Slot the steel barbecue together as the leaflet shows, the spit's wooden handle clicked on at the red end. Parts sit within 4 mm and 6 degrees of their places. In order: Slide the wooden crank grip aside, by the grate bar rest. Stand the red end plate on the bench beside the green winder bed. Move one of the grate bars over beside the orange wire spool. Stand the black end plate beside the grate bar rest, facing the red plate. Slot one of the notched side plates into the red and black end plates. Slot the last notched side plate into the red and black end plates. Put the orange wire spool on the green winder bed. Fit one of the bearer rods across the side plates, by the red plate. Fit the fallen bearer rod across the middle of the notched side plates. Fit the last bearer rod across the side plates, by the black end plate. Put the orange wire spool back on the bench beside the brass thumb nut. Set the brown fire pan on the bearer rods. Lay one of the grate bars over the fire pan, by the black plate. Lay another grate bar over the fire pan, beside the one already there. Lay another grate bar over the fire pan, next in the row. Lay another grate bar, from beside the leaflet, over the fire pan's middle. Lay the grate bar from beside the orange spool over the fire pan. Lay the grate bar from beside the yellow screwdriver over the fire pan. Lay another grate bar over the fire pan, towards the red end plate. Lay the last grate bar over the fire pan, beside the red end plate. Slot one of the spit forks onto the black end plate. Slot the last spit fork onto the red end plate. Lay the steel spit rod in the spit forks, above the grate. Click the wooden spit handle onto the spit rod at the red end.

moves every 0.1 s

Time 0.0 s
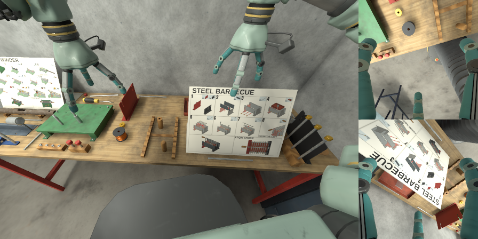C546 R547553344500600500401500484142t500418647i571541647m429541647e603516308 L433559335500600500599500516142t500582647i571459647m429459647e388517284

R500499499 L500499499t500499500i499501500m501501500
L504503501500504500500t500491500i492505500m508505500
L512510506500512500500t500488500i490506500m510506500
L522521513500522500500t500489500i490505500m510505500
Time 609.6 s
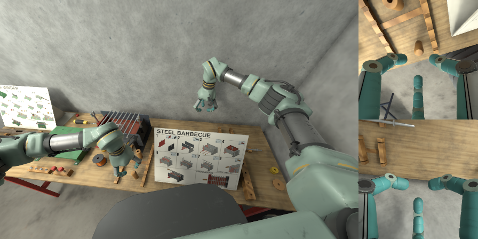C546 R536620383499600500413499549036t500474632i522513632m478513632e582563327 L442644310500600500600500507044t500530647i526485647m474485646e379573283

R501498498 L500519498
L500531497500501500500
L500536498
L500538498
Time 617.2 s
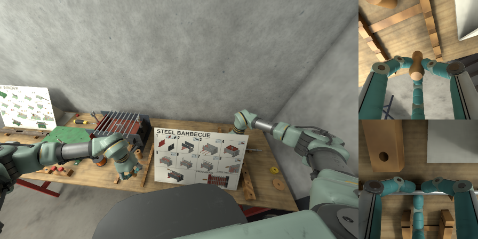C546 R582674350498598482420509559012t500487632i511507633m486508633e612589302 L442657310500600500600500506018t500514645i515490645m485491645e380581282

Rt500504500i496497500
Rt500504500i496498500
Rt500504500i496498500 Li460522462m540522462
Rt500505500i495498500
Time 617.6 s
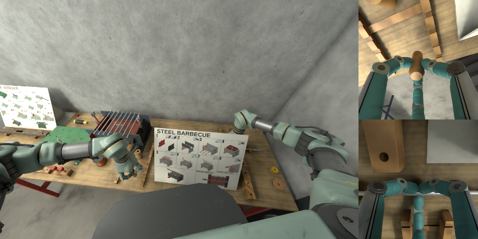C546 R582674350498598482420509559007t500491633i507504633m486509633e612589302 L442657310500600500600500506018t500514645i515490645m485491645e380581282

Rt500505500i496498500
Rt500503497i494497495m506496496
Rt500511490i484491484m517490487
Rt500518482i476486472m525485476
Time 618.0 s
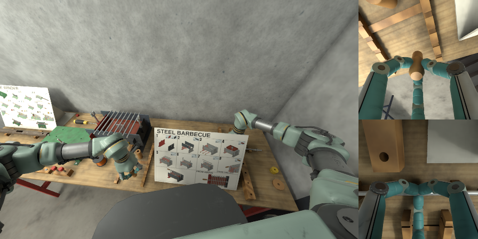C546 R582674350498598482420509559002t500494631i505503632m488508631e612589302 L442657310500600500600500506018t500514645i515490645m485491645e380581282

Rt500514488i481489480m519488483
Rt500514489i481489481m519488484
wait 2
R499494499 L491492497501498500500
R499489499 L481485496501495500500
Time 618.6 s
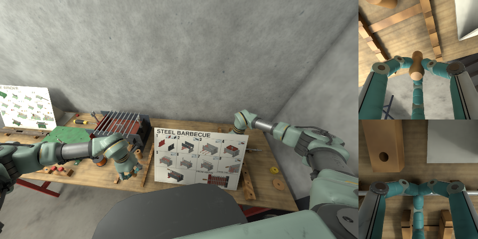C546 R582674350498598482420509559002t500494631i505503632m488507631e612589302 L442656310500600500600500507018t500514645i515490645m485491645e379580282

R498478500 L467475494500491500500
R494470501 L459469491500488500500
R481461508 L453465489500486500500
R468458515t500516486i478488477m522487480 L451466487500485500500
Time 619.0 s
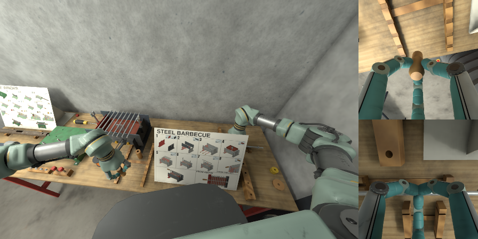C546 R580666351498598483420509559002t500494631i505503632m488507631e613585302 L429647307500600500598500520017t500514645i515490645m485491645e370573272

R459456521t500518485i477487474m524486478 L450470484500484500500
R456457522t500518484i476486473m524486477 L450476479500483500500t500471480m541521461
R456457521i476486472m525485476 L451482472500481500500
R456456519t500519483m525485475 L453486468500480500500
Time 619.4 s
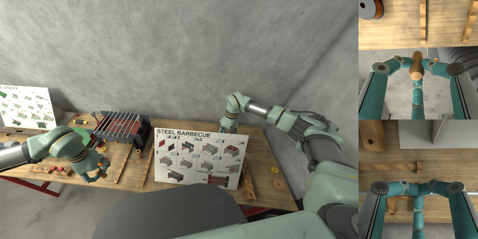C546 R566651359498598482420509559001t500494631i505503632m488507631e606579311 L412638301500600501592499539018t500514645i516491645m485490645e360566254

R456455517i475485471 L460490470500482500500
R456455514t500519482i475485470m526485474 L469493476500486500500
R456455511 L482496485
R456455508
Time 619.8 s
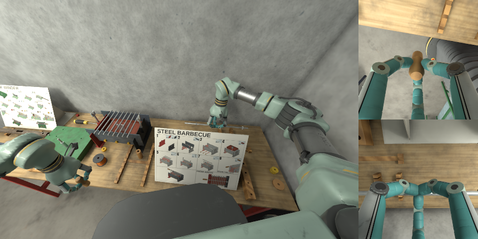C546 R550636365498598483420509559001t500494631i505503632m488507631e596572321 L400635293501600501583499556017t500514645i516491645m485490645e356562238

R456454505
R455454503
R455453501
R457454499
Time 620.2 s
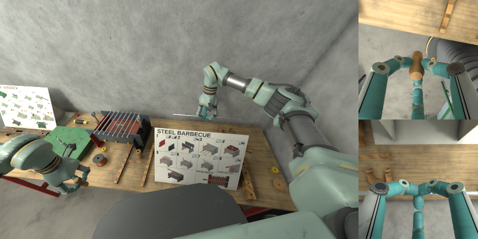C546 R534620367498598482420509559001t500494631i505503632m488507631e585564326 L399635292500600501583499556017t500514645i516491645m485490645e356562237

R463460499
R471469499
R483481499
hold
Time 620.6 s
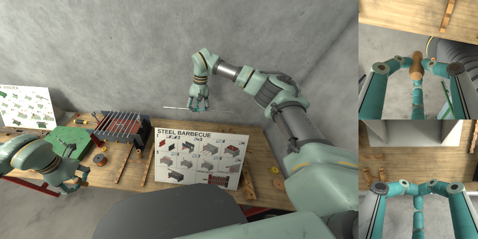C546 R523608367499598482420509559001t500494631i505503632m488507631e576557330 L400635292500600501583499556017t500514645i516491645m485490645e356562238

hold
hold
hold
hold
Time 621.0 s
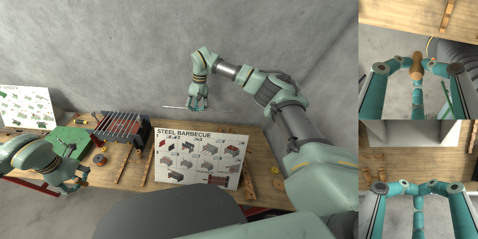C546 R522608367498598482420509559001t500494631i505503632m488507631e575556330 L399635292500600501583499556017t500514645i516491645m485490645e356562238

hold
R502499499
hold
Lt500471481i459521461m540522461
hold
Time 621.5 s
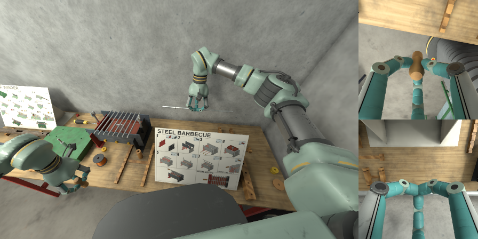C546 R522608367498598482420509559001t500494631i505503632m488507631e576556330 L399635292500600501583499556017t500514645i515490645m485490645e356562237

hold
B500501499
B501505499
B502511497
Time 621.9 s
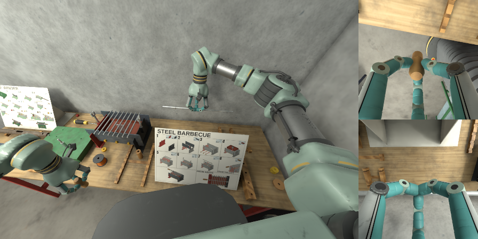C546 R522608367498598482420509559001t500494631i505503632m488507631e575556330 L399635292500600501583500556017t500514645i515490645m485491645e356562238

B503518496
B504524494
B505530493
B506535492
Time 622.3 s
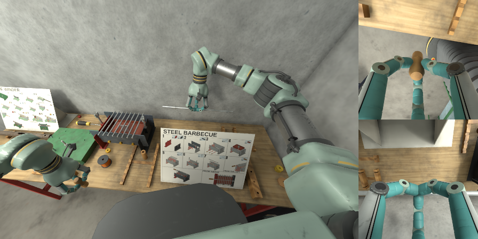C546 R522608367498598482420509559001t500494631i505503632m488507631e576556330 L399635292500600501583500556017t500514645i515490645m485491645e357562237

B507540491
B508545489
B508550488
B509554487
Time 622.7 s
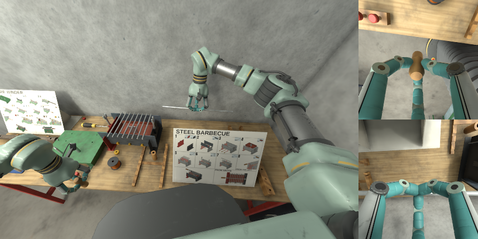C546 R522608367498598482420509559001t500494631i505503632m488507631e577556330 L399635292500600501583500556017t500514645i515490645m485491645e358562237

B510558486
B511562485
B511564485
B512566484
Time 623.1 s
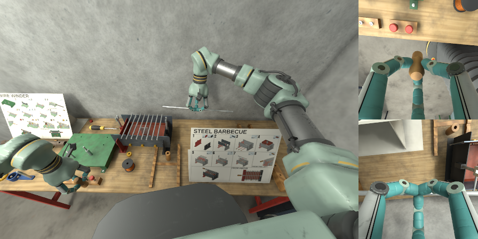C546 R522608367498598482420509559001t500494631i505503632m488507631e578556330 L399635292500600501583499556017t500514645i515490645m485491645e359562237

B512568484
B512570483
B512570483
B512570483
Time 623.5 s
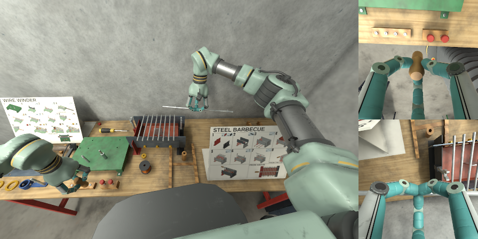C546 R522608367498598482420509559001t500494631i505503632m488507631e579556330 L399635292500600501583499556017t500514645i515490645m485491645e360562237

B512569484
R502499499 B512568484
B512567484
B512565484
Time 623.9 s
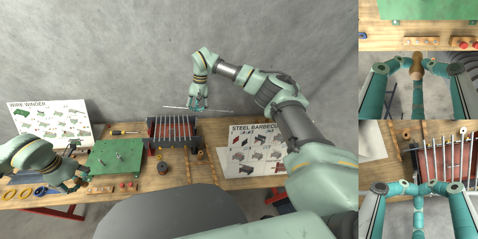C546 R523608367498598482420509559001t500494631i505503632m488507631e579557330 L400635292500600501583499556017t500514645i515490645m485491645e360562237

B511562485
B510559486
B509556487
B509551488
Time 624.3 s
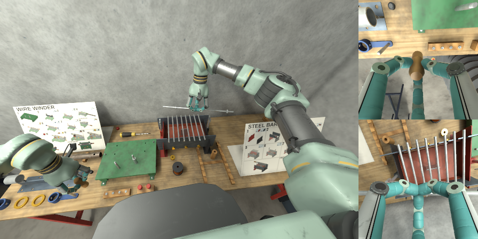C546 R523608367498598482420509559001t500494631i505503632m488507631e579557330 L400635292500600501583499556017t500514645i515490645m485491645e359562237

B508546489
B507542490
B506537491
B505531492
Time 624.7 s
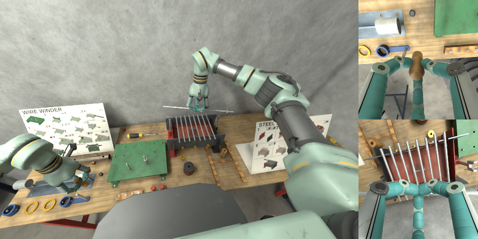C546 R523608367498598482420509559001t500494631i505503632m488507631e578557330 L400635292500600501583499556017t500514645i515490645m485491645e358562237

B504525494
B503519495
B503513497
Lt500472482m541521461 B502507498
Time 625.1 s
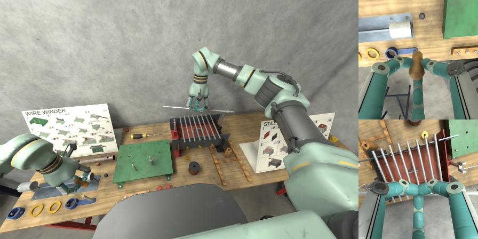C546 R523608367498598482420509559001t500494631i505503632m488507631e578557330 L400635292500600501583499556017t500514645i515490645m485491645e357562238

hold
hold
hold
hold
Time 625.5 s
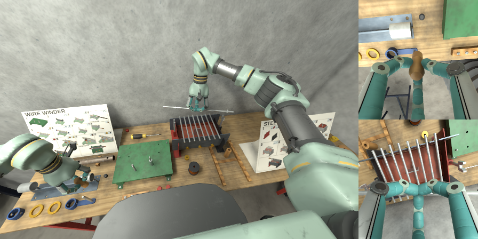C546 R523608367498598482420509559001t500494631i505503632m488507631e576557330 L399635292500600501583499556018t500514645i515490645m485490645e356562238

L499499499500499500500
hold
hold
hold
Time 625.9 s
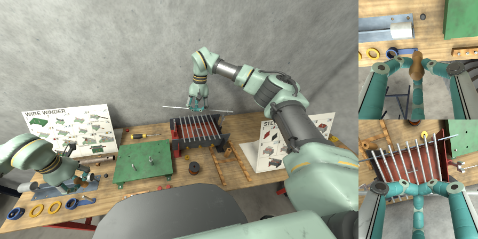C546 R523608367498598482420509559001t500494631i505503632m488507631e576557330 L399635292500600501583499556018t500514645i515490645m485490645e356562238

hold
R502500498501499500500
R502508498505494500500
R503518497510487500500
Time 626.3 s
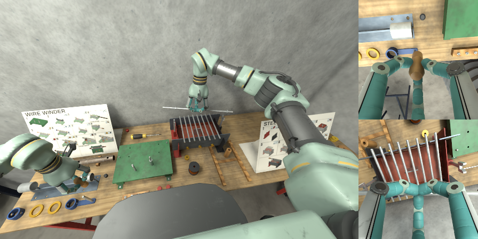C546 R523610367499599485418508556001t500494631i505503632m488507631e576557330 L399635292500600501583499556018t500514645i515490645m485490645e356562238

R504526496513482501500
R504527496514482501500
R503518497510488501500
R502508498505494500500
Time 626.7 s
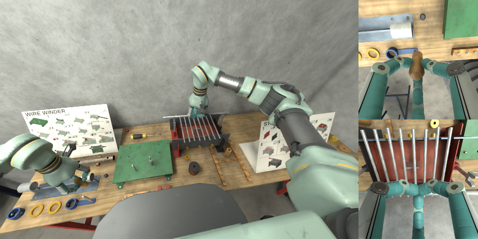C546 R523619367500600500408500540001t500494631i505503632m488507631e582563328 L399635292500600501583499556018t500514645i515490645m485490645e356562238

hold
hold
hold
hold
R501503499
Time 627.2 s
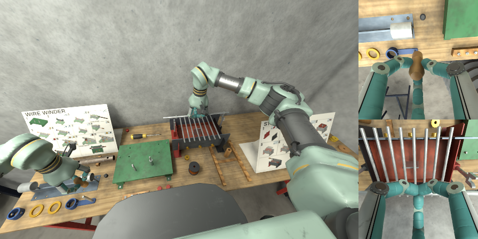C546 R524619367500600500408500539001t500494631i505503632m488507631e582564327 L399635292500600501583499556018t500514645i515490645m485490645e356562238

R501508499 Li459522460m541521460
R501515499
R501517499
R501517499
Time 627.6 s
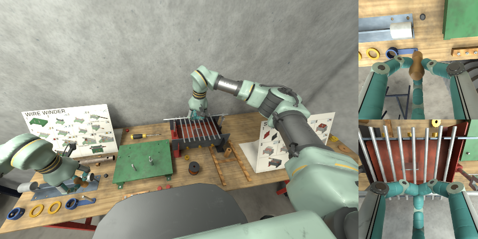C546 R523623367500600500408500539001t500494631i505503632m488507631e582567327 L399635292500600501583499556017t500514645i516491645m485490645e356562238

R501513499
R501509499
R501507499
R501506499
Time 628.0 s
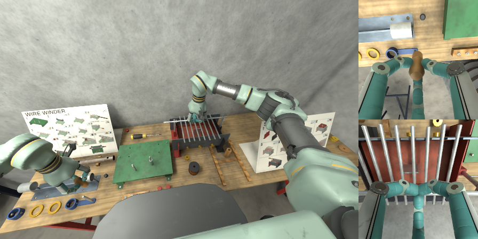C546 R523628367500600500408500539001t500494631i505503632m488507631e582569327 L399635292500600501583499556017t500514645i516491645m485490645e356562238

R501505499
R501503499
hold
hold
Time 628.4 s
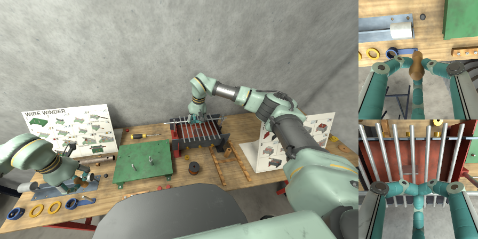C546 R523630367500600500408500539001t500494631i505503632m488507631e582571327 L399635292500600501583499556017t500514645i516491645m485490645e356562238

hold
L507498506496503496500
L514497515492506492500
L523496527488510486500
L528495535485513481500
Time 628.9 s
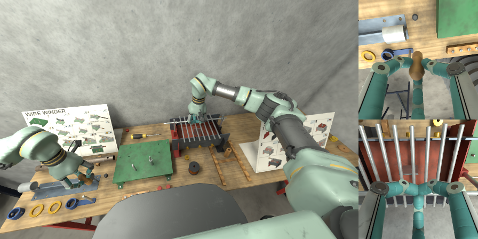C546 R523630367500600500408500539001t500494631i505503632m488507631e582571327 L403635297508599492586497551017t500514645i516491645m485490645e358563245

L532495539485514476500
L534495540487513473500
L534495539490511471500
L534495538493509470500
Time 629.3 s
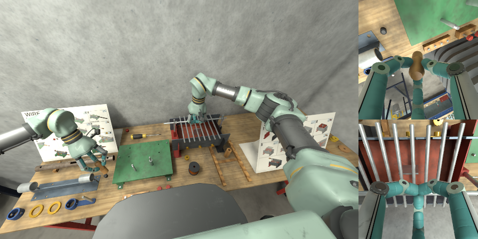C546 R523630367500600500408500539001t500494631i505503632m488507631e582571326 L415633310535590472589477539017t500514645i516491645m485490645e364567263

L534495538496508469500t500473483i458521459
L535496538499506469500
L534496539502503468500
L534497539505501468500
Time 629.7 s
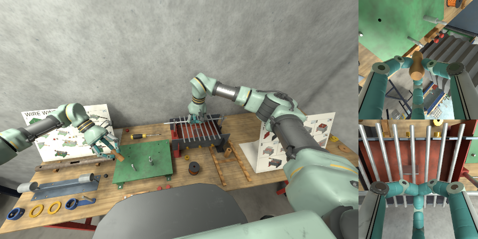C546 R523630367500600500408500539001t500494631i505503632m488507631e582571326 L428632324563569465578447534017t500514645i515491645m485491645e374575277

L534497538508498469500
L534497537510496470500
L534496535512493471500
L534496535514491472500
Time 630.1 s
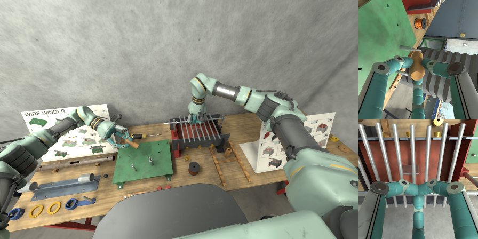C546 R523630367500600500408500539001t500494631i505503632m488507631e582571326 L440630337586544473551419529017t500514645i515491645m485491645e385585284

L534497534516488474500
L533497534517486476500
L533497533518484478500
L532496532519483480500
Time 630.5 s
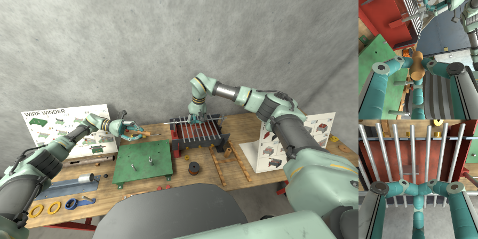C546 R523630367500600500408500539001t500494631i505503632m488507631e582571326 L452629351598519494520403516017t500514645i515491645m485491645e394596286

L528496527516484484500
L522497521513486489500
L513498511508491494500
L506498504
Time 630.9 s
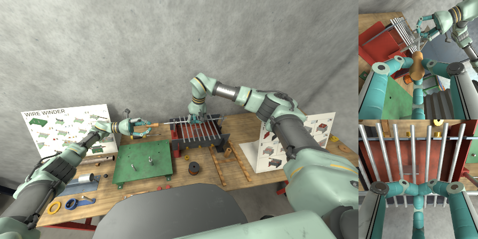C546 R523630367500600500408500539001t500494631i505503632m488507631e581571326 L460628360599503512502400501017t500514645i515491645m485491645e400604285

hold
hold
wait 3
L501498497
hold
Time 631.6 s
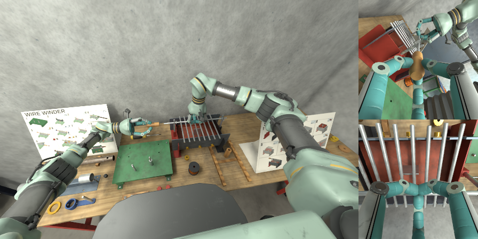C546 R523630367500600500408500539001t500494631i505503632m488507631e581571326 L461628360599502513502400500017t500514645i515491645m485491645e400605285

L501498497
hold
hold
L508497499500501499500
L514497499
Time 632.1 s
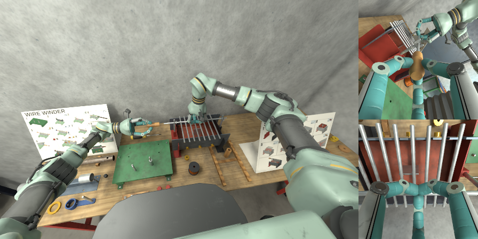C546 R523630367500600500408500539001t500494631i505503632m488507631e582571326 L462628360599501513501400500017t500514645i515491645m485491645e400605284

L517497500
L513498499
L508498499
hold
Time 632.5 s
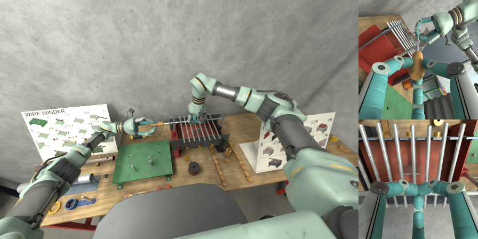C546 R523630367500600500408500539001t500494631i505503632m488507631e581571326 L466627361599501512501400500017t500514645i515491645m485491645e402606285

hold
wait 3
L502498498
L504498499
L506498499
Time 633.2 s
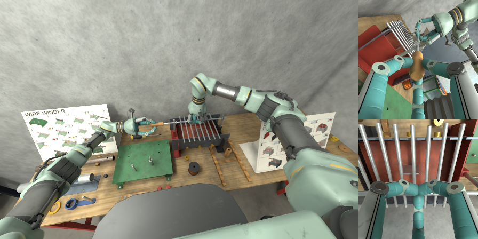C546 R523630367500600500408500539001t500494631i505503632m488507631e581571326 L467627361599501513501400500017t500514645i515491645m485491645e402606285

L507498499
L507498499
L506498499
hold
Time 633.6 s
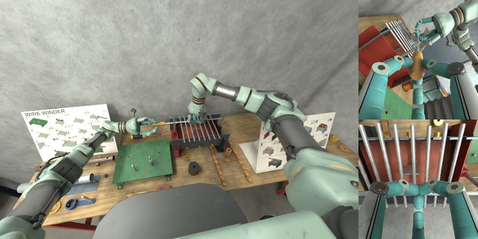C546 R523630367500600500408500539001t500494631i505503632m488507631e581571326 L469627361599501512501400500017t500514645i515491645m485491645e404606286

L502498498
hold
hold
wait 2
L504498498
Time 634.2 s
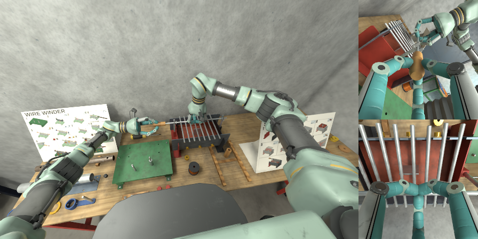C546 R523630367500600500408500539001t500494631i505503632m488507631e581571326 L469627361599501513501400500017t500514645i515491645m485491645e404606286

L507498499
L510498499
L510498500
L510498499
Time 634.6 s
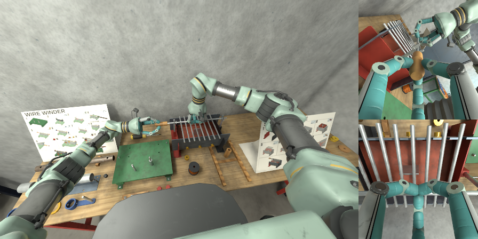C546 R523630367500600500408500539001t500494631i505503632m488507631e581571326 L472627362599501512501400500017t500514645i515491645m485491645e405607286

R498498498 L509498499
L507498499
R496498498 L508498499
R494498498500499500500 L509498499
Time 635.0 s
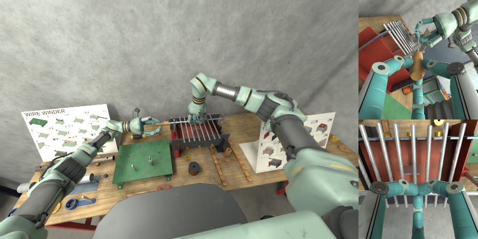C546 R524630367500600500408500540001t500494631i505502632m488506631e581571326 L474627362599501513501400500017t500514645i515491645m485491645e405607287

L510498498
R493498497 L511498498
R492498497 L512497498
R491498497 L513497499
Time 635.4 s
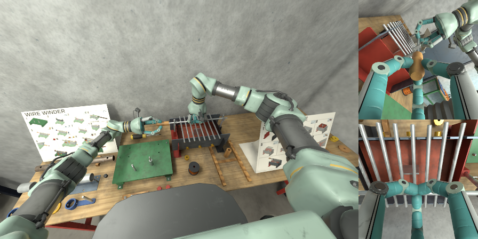C546 R523630367501600500408500540001t500493631i505502632m487504631e581570326 L474628363599501513501400500017t500514645i515491645m485491645e406607287

R491498497 L514497499
L514497498t500469477i461523464m538523465
R492498496
hold
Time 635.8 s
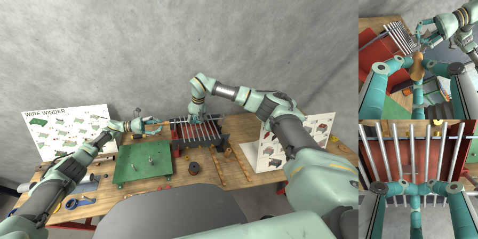C546 R523630367500600500408500540002t500493631i505502632m485502631e581571326 L475627363599501514501400500017t500514644i516491645m485491645e406607287

hold
R492498497
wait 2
R493498497 L510498497
L507498497
R494498497 L504498497
R495498497 L501497497
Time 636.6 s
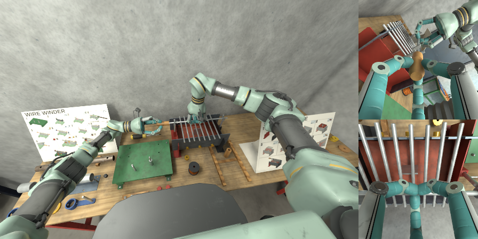C546 R522630367500600500408500539002t500494631i505502632m485502631e581571327 L474628363599501513501400500017t500514644i516491645m485491645e406607287

L499497496
R497498498 L497497496
R499498498 L497498496
L498498497
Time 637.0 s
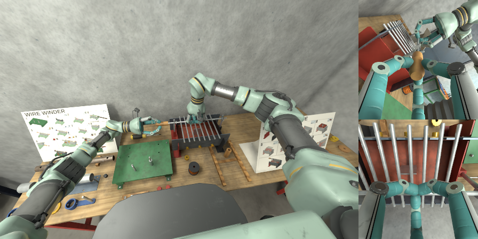C546 R522630366500600500408500539001t500494631i505502632m486503631e580571327 L473627362599501513501400500017t500514644i516491645m485491645e405607286

hold
R502498499 L499498498
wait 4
R502499499 L498498497
hold
hold
L498498498
hold
hold
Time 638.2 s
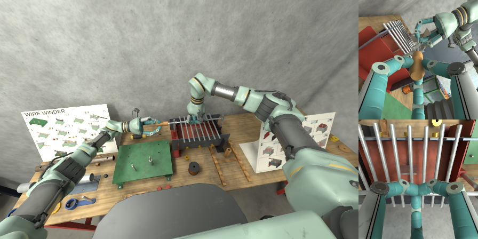C546 R522630366500600500408500538001t500494631i505503632m486503631e580571327 L473627362599501512501400500017t500514644i516491645m485491645e405607286

Rm527488474
Rt500512488i482490480m521491482
Rt500498497i498499494m508498494
Rt500488501i510506500m498504501
Rt500487502i512507502m496506502
Rt500488502i511507502m496506502
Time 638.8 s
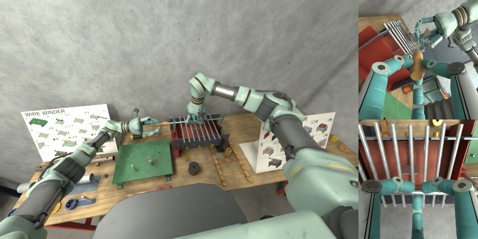C546 R522630366500600500408500539018t500483632i514508632m484508632e581570326 L472628362599501513501400500017t500514644i516491645m485491645e405607286

Rt500494501i506504501
Rt500499500m500502500
Rm501500500
R500495499
R500491499i499500500 L502497498
